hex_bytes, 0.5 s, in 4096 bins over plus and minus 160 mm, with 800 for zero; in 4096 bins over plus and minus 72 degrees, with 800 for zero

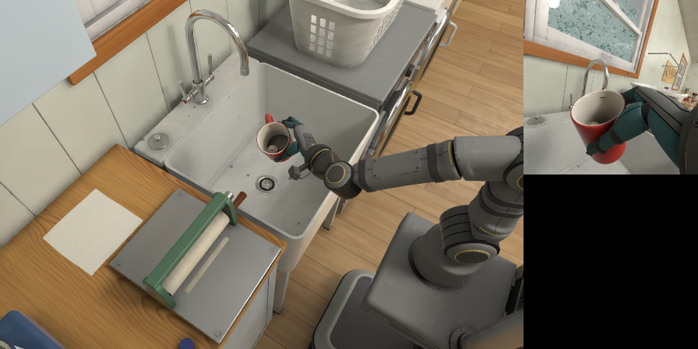R 44 713 578, -63 69 37, 5 -43 90, 70, tips 13 -4 105, 17 81 106, 3 78 105. Camera 875, 0 83 56, 100 0 0

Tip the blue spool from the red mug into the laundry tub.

534B78B1E6C06BA6BF4FC7EF7FB8008008008008027FB80C
